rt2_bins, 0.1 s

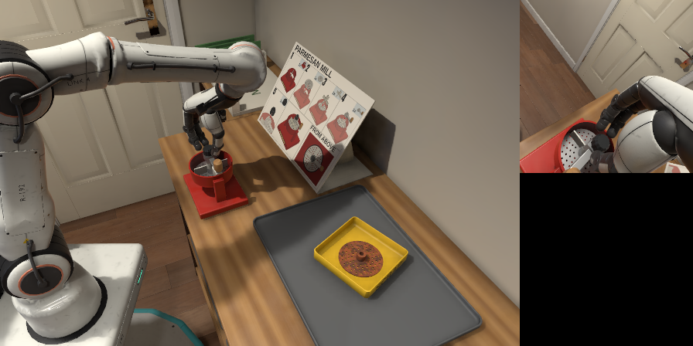R 349 366 170, -1 0 -100, -74 67 1, 32, tips 21 40 176, 34 93 178, 9 93 178, -14 57 94, -30 55 85. Camera 528 -448 786, -4 75 -66, 100 2 -4

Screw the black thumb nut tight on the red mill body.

0 128 128 128 128 128 128 205 128 131 128 128 125 128 128 125 128 128 128 128 128 128 128
